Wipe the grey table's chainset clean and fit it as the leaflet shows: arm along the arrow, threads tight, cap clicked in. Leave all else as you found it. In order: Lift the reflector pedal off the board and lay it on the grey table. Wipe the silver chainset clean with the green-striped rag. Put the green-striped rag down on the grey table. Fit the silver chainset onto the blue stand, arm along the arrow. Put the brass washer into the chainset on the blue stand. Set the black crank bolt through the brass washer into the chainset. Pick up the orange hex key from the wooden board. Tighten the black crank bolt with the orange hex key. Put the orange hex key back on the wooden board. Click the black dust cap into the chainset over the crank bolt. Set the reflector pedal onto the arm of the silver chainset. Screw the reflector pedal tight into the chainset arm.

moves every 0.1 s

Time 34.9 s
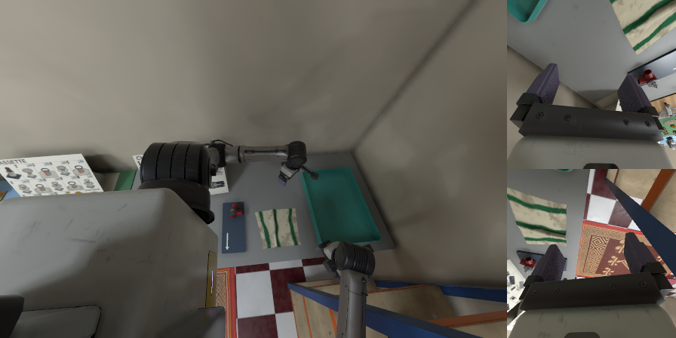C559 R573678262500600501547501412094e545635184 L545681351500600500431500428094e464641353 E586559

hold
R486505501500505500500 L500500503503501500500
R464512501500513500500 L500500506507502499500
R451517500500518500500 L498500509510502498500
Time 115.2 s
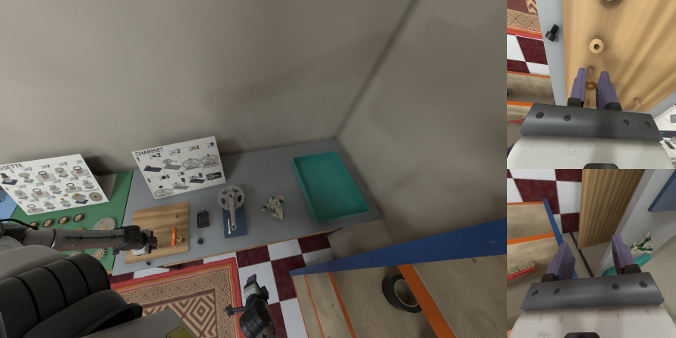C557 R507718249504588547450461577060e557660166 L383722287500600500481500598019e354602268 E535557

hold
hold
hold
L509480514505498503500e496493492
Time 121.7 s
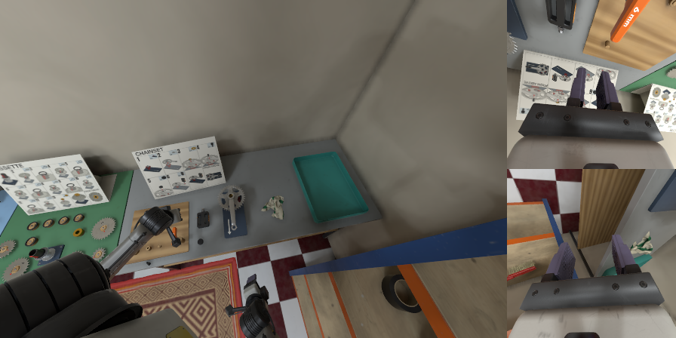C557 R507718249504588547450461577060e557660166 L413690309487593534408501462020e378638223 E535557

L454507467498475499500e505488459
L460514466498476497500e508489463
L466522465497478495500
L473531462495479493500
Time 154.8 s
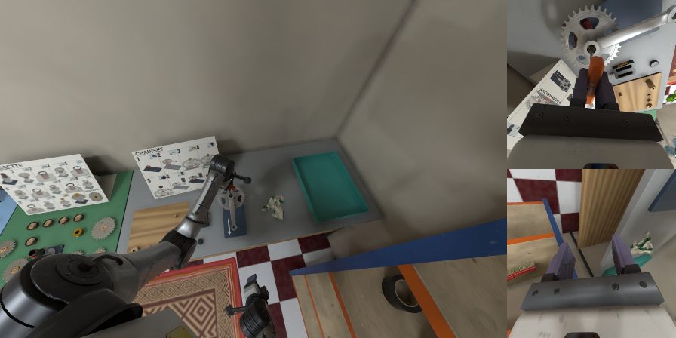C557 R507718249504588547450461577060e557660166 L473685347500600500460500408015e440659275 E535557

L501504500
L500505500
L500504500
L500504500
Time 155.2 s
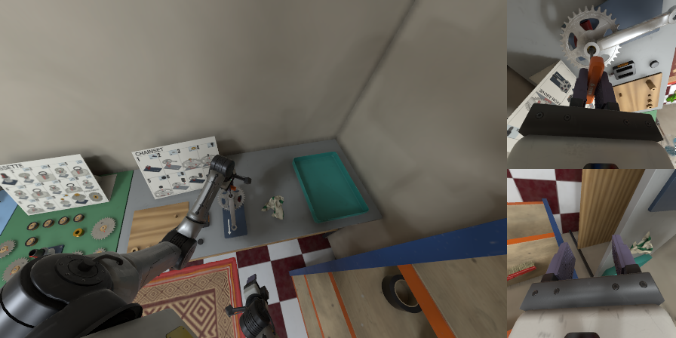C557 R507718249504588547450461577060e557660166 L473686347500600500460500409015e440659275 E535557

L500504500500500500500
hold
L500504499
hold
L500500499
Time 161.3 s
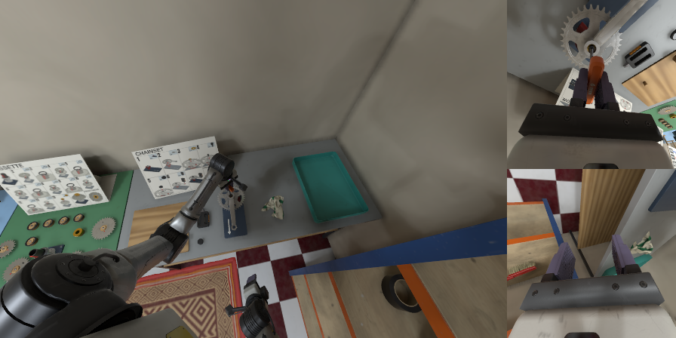C557 R507718249504588547450461577060e557660166 L473686347500600499435500424015e432657279 E535557

L500504500500468500500
L500507500501489500500
L500505501
hold
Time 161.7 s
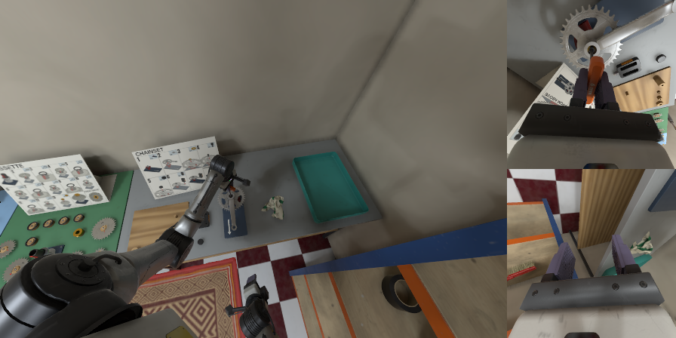C557 R507718249504588547450461577060e557660166 L473688347500600500450500413015e437658276 E535557

hold
hold
L500499500500524500500
L501499500500548500500
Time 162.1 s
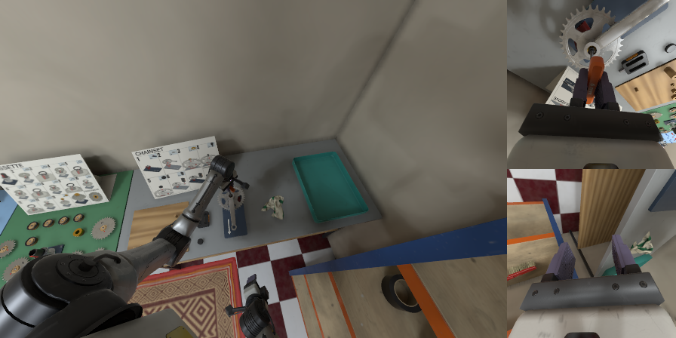C557 R507718249504588547450461577060e557660166 L473688347500600500438500421015e434658277 E535557

L500499501500557500500
L501499500500557500500e467486522
L501499500500557500500
L501499500500557500500
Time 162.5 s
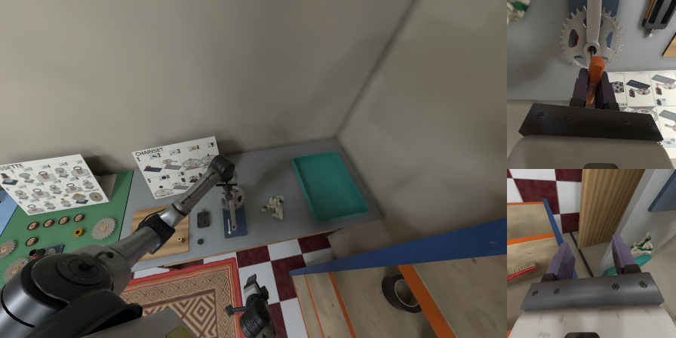C557 R507718249504588547450461577060e557660166 L473688347501600500400501496015e420652286 E535557

L501499500500556500500
L501499499501556500500
L500499499501557500500
L500499500500557500500
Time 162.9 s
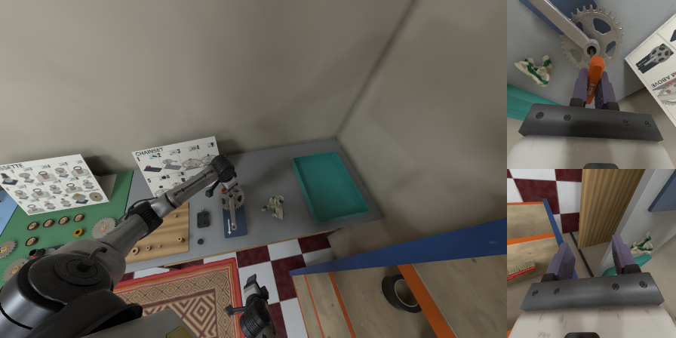C557 R507718249504588547450461577060e557660166 L473688347501600500433500574015e410644294 E535557

L500499500500556501500
L500499500501557501500
L500499500500557500500
L500499500500557500500
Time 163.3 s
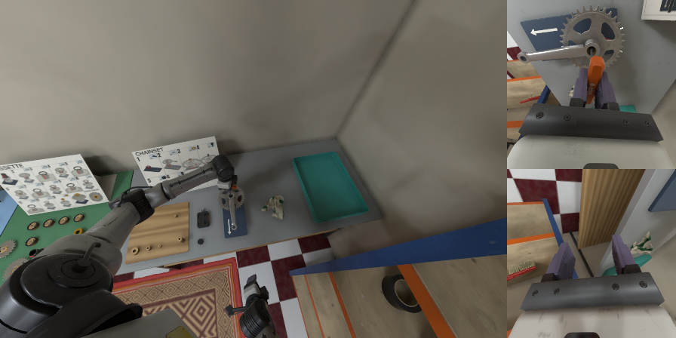C557 R507718249504588547450461577060e557660166 L473688347500600500513500599015e405636302 E535557

L500499500501556500500
L500499500501556500500
L500499500500557500500e496487510
L500499500500557500500
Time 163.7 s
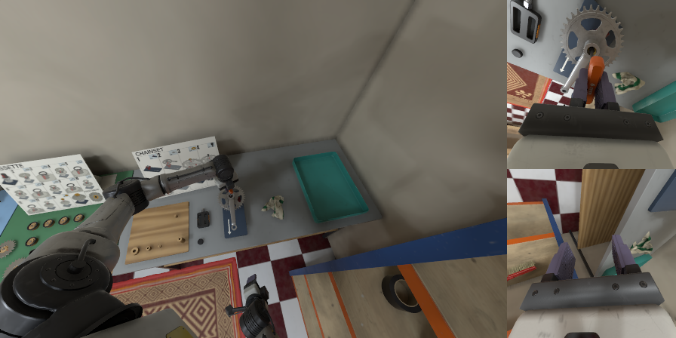C557 R507718249504588547450461577060e557660166 L473688347500600500589500545015e402629308 E535557

L500499500500557500500
L500499500500553500500
L500499500500532500500
L500499500500511500500
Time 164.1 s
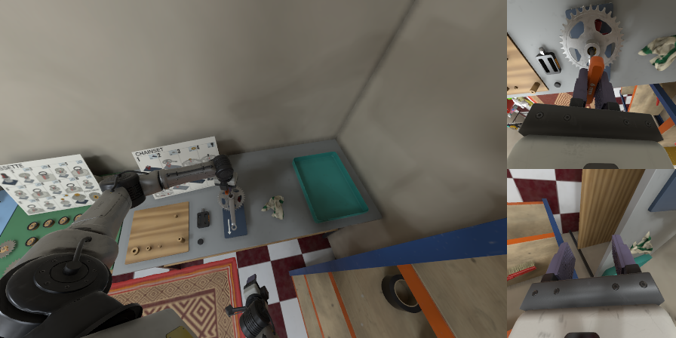C557 R507718249504588547450461577060e557660166 L473688347500600500599500486015e401624312 E535557

hold
hold
L500495500
L500491500500496500500
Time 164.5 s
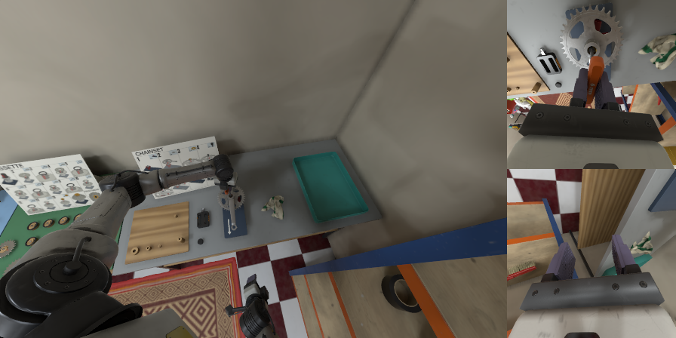C557 R507718249504588547450461577060e557660166 L473687347500600500599500486015e401624312 E535557

L500493500500476499500
L500498500500455500500
L500501499499446500500
L501501500500444500500
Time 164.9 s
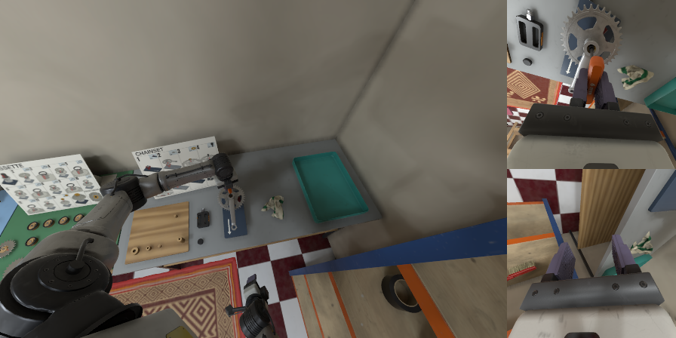C557 R507718249504588547450461577060e557660166 L473686347500600500587500550015e401627309 E535557

L500500500500444500500e505517487
L501500500500444500500
L501501500500444500500
L500500501500444500500
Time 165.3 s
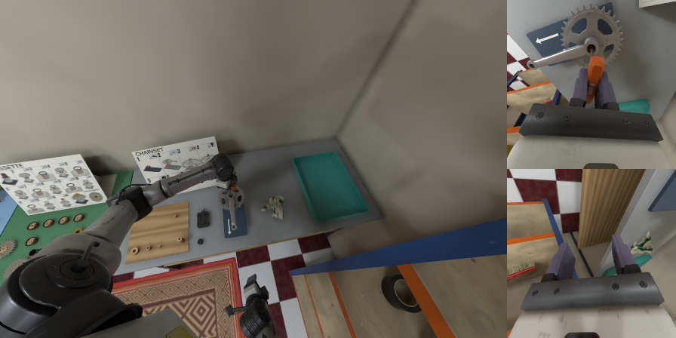C557 R507718249504588547450461577060e557660166 L474686347500600500519500598015e404634304 E535557

L500500500499444500500
L500500500499444500500
L500500501500444500500
L500500501500444501500e516520481
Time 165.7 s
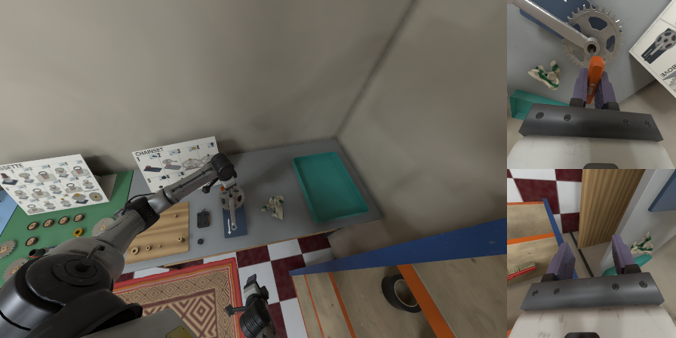C557 R507718249504588547450461577060e557660166 L473686347501600500438500578015e408641297 E535557

L500500500500444501500
L500501500500444500500
L500500501500444500500
L500500500500444500500
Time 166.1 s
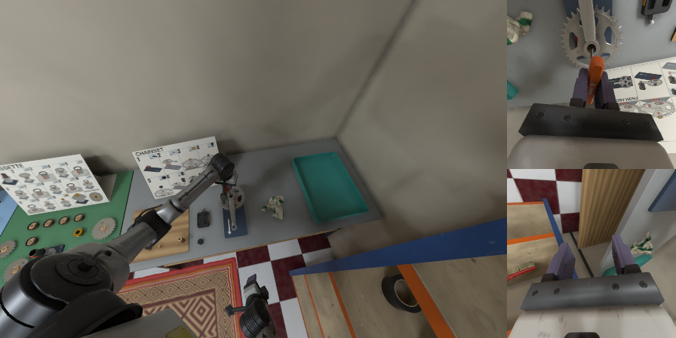C557 R507718249504588547450461577060e557660166 L473686347501600500400501504015e417650289 E535557

L500500500500444500500
L500500500500444501500
L500500500500444501500
L500501500500448500500
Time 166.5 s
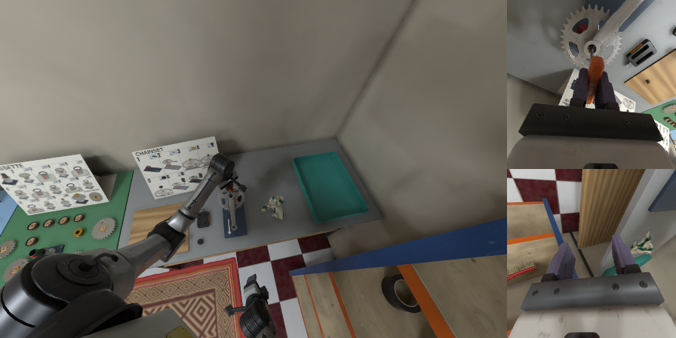C557 R507718249504588547450461577060e557660166 L473686347500600500431500427015e429656280 E535557

L500504500500468500500
L500507500
L499505501501499500500
L499504500501500500500
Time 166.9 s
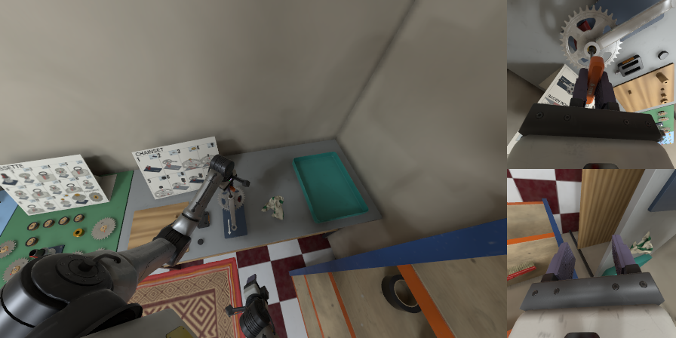C557 R507718249504588547450461577060e557660166 L473688347501600500446500416015e434658277 E535557

hold
hold
R496502515499507510460 L500499501500524500500
R493504530498515520460 L501499501500548501500
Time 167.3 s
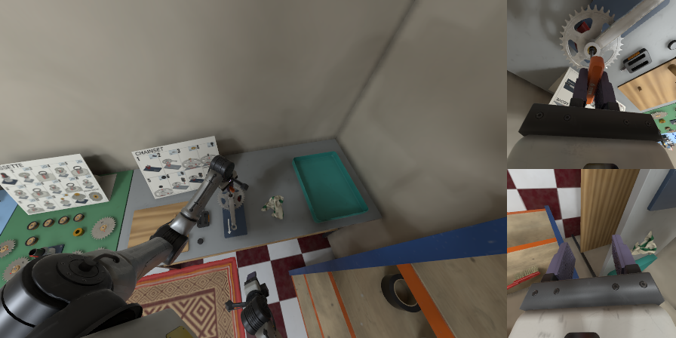C557 R506719253498589546460457581060e556661168 L473688347500600501427501432015e432657278 E535557

R491504538498519522460 L501499501499557500500
R492504538497519521500 L501499500500557500500
R492504539497521519460e480505525 L501499499501557500500
R493504541498523517460e476504527 L501499500500557500500
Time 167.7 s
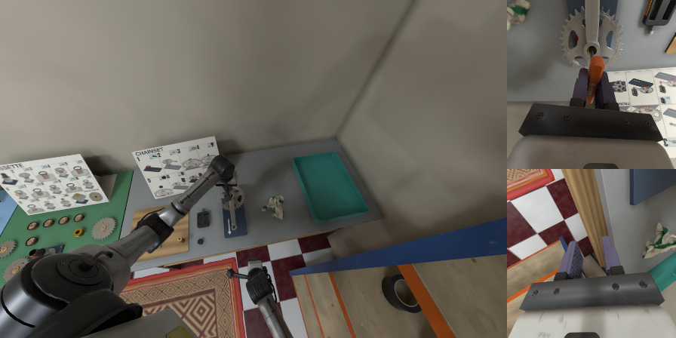C557 R502720270485588545501455589029e548663177 L473688347500600500401500512015e419651286 E535557

R493504542498523516466 L500499500500556501500
R493503541498522516500 L500499500500556500500
R493503538497520518500 L500499500500556500500
R492503535496517521500 L500499499500556500500
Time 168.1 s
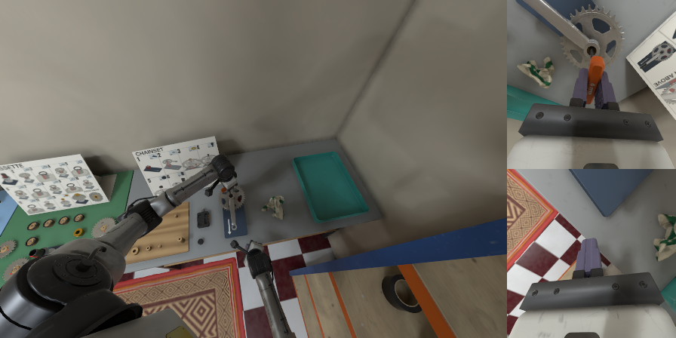C557 R499722288476585547541465584000e536663190 L473688347501600500444501583015e410644295 E535557

R493503531496514524500 L500499499501557501500
R493502528496512526500 L500499499501557501500
R493501526494510526500 L500499500500557500500
R493500525494508524500 L500499500500557500500
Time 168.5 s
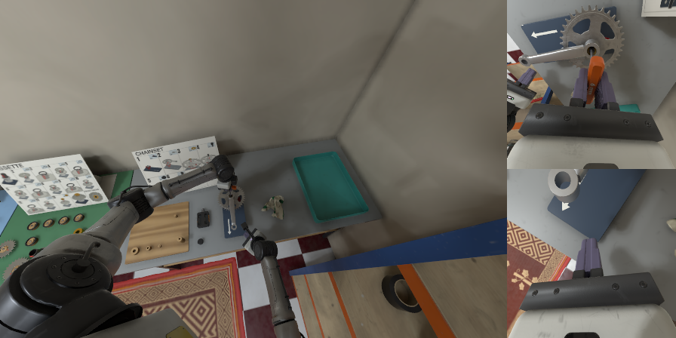C557 R495723301453575546564493577000e533660202 L473688347501600500528500596015e404635303 E535557

R496499516497505515500e503494520 L500499500500556500500
L500499500501556500500
R501501498500500501500 L500499500501557500500
L500499500501557500500
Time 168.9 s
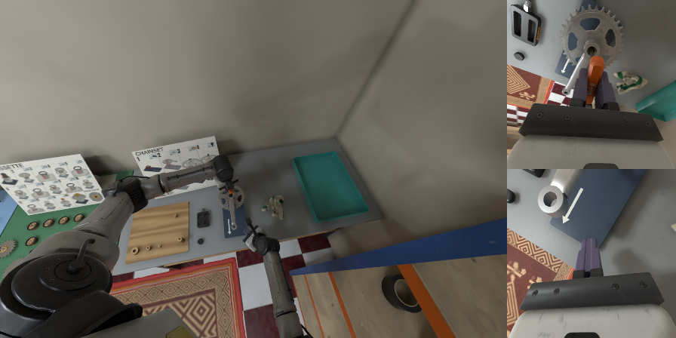C557 R494723303448571546566500575000e534659208 L473688347500600500591500541015e402628309 E535557

L500499500500556500500
L500499500500552500500
L500499500500533500500
L500499500500512500500
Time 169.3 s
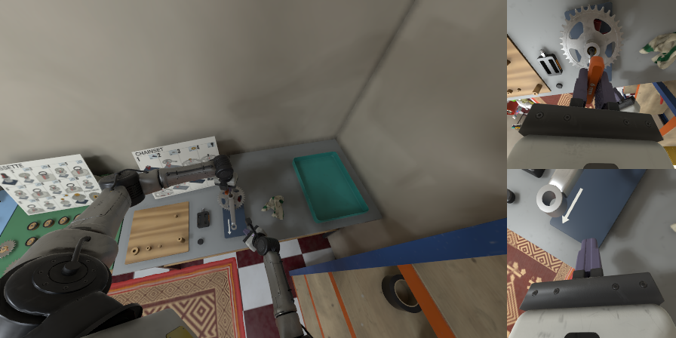C557 R494723303448571546566500575000e534659208 L473688347500600500599500483015e401623312 E535557

hold
hold
L500495500
L500491500500496500500
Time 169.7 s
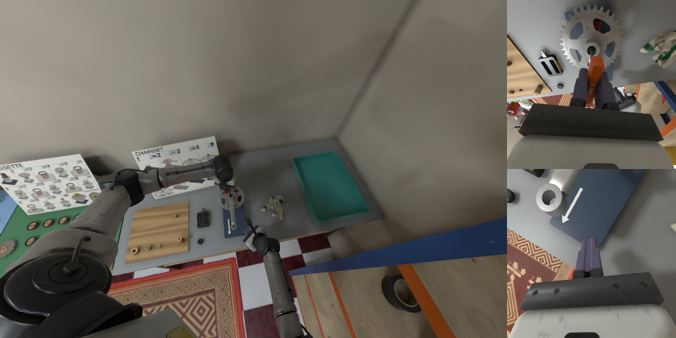C557 R494723303448572546566500575000e534659208 L473687347500600500598500482015e401623313 E535557

L500492500500476500500
L500498500499455500500e502512491
L501501499499446500500
L501501500500444500500
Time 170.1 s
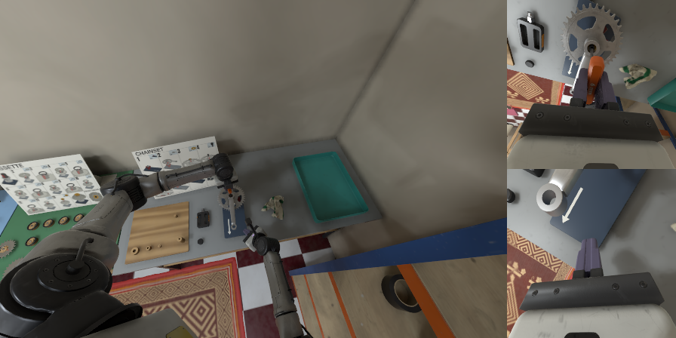C557 R495723303448572546566500575000e534659208 L473686347500600500588500547015e401627310 E535557

L500500501500444500500
L500500500500444500500
L500500500500444501500
L501500500500444501500
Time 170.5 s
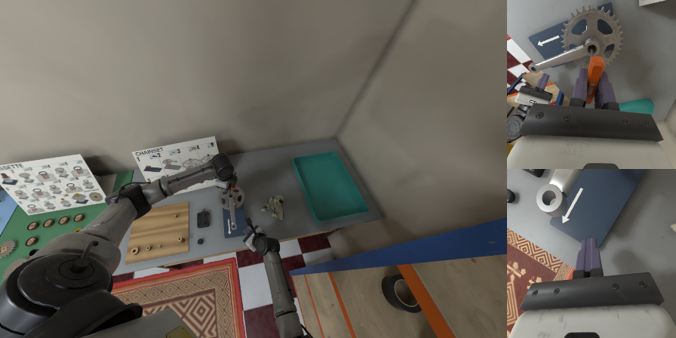C557 R494723303448572546566500575000e534659208 L473686347500600500522500597015e403633305 E535557

L501500501500443500500
L500501500500443500500e510520483
L500500500500444500500
L500500500500444500500
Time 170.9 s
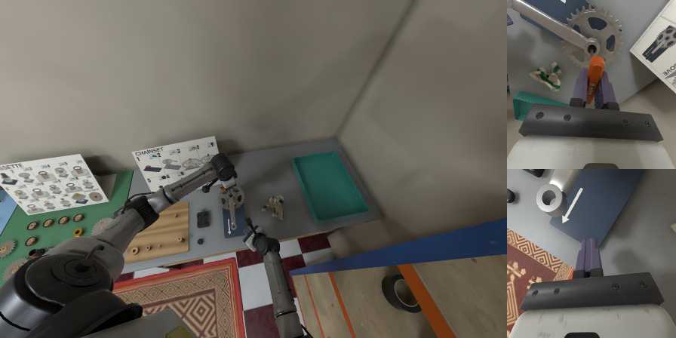C557 R494723303448572546566500575000e534659208 L473686347500600500440500580015e408641298 E535557

L500500501500444500500
L500500501500444500500
L500500500500444500500
L500500500500444500500
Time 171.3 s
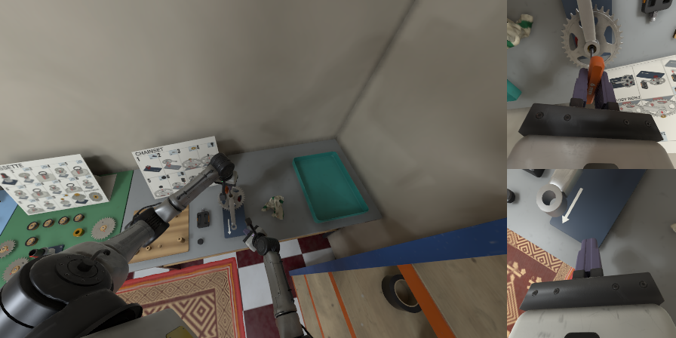C557 R494723303448572546566500575000e534659207 L473686347501600500400501507015e415648290 E535557

L499500500500444500500
L499500500500444501500
L500500500500444501500
L500501500500448500500
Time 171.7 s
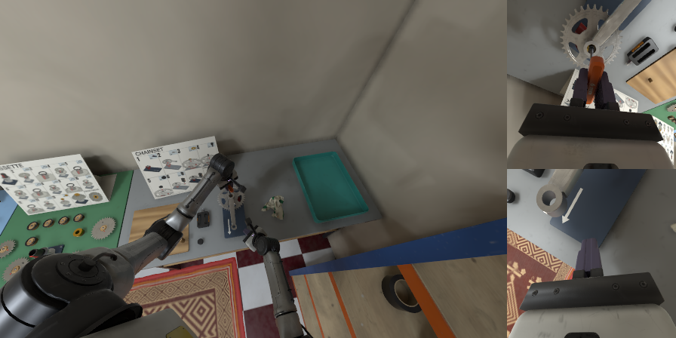C557 R494723303448572546566500575000e534659207 L473686347500600500429500430015e427655282 E535557

L500500500500468500500
hold
hold
L500500501500500500500
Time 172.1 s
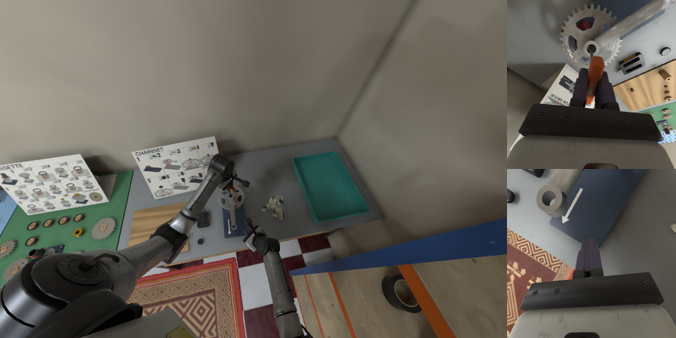C557 R494723303448572546566500575000e534659207 L473686347500600500443500418015e431657279 E535557

hold
hold
L501501500
L501504500
L500507500
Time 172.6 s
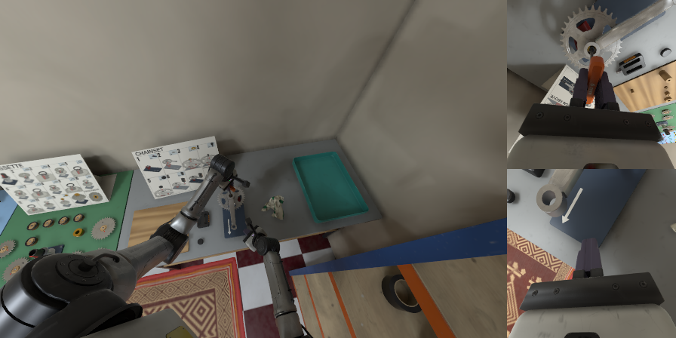C557 R494723303448572546566500575000e534659207 L473687347500600500443500418015e432657279 E535557

L500505500
hold
L500500500
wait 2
Re510498504
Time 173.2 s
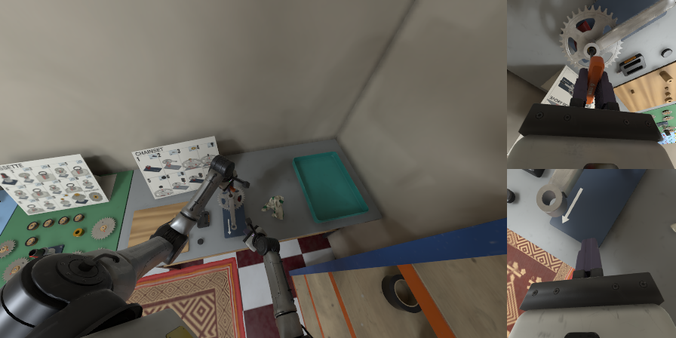C557 R494723303448572546566500575000e534659207 L473688347500600500443500418015e432657278 E535557

Re519497507
Re522497508
Re522496509
Re521495510
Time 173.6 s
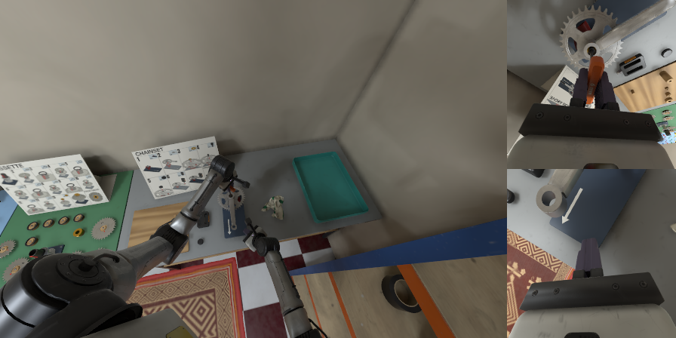C557 R494723303448572547566500575000e542657211 L473688347500600500443500418015e432657278 E535557

R500500500e520493511
Re519492512
R498503501e513492515 L500500500500504500500
R489515509e490491523 L500500500500518500500
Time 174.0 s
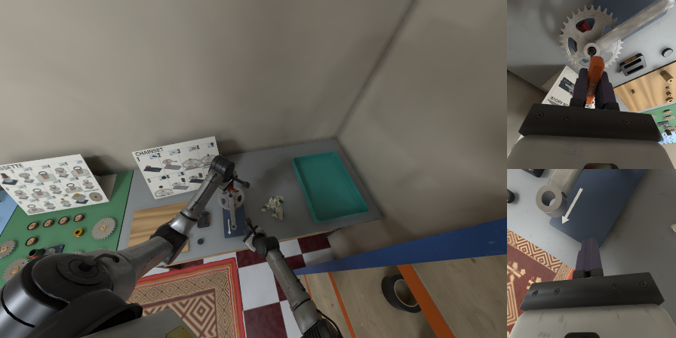C557 R494724303448572547566500575000e550654216 L473688347500600500441500419015e431657279 E535557

R482524515499499500500e469488532 L500500500500532500500
R484520513e468489528 L500500500500539499500
R494513506e479492516 L500500500500540500500
R500507501e491496507 L501500500501539501500
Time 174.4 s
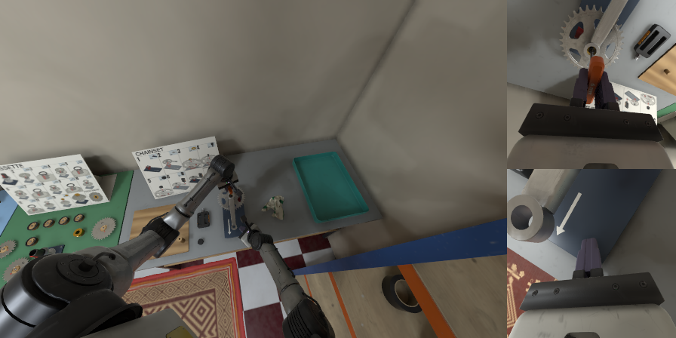C557 R489731308447572546566500575000e539649227 L473688347501600500411500454015e423654284 E535557

L501500500500539500500
L500500500500539500500
L501500500500539500500
L500500500500540500500
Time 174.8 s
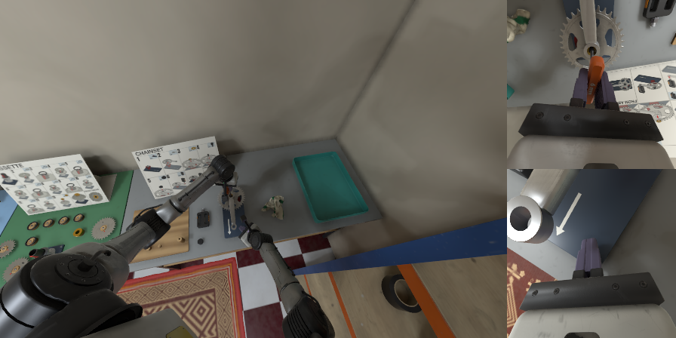C557 R489731308447572545566501575000e539649227 L473688347500600500402500519015e415649290 E535557

L500500499500536500500
L500500499500521500500
L500500500500508500500
hold
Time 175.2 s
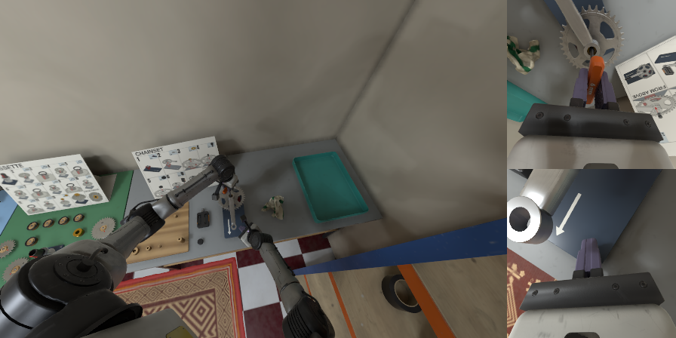C557 R488731309447572545566501575000e539649227 L473688347500600500413500550015e412646293 E535557

hold
L500500500500519500500
L500500499500537500500
L500500499500544500500
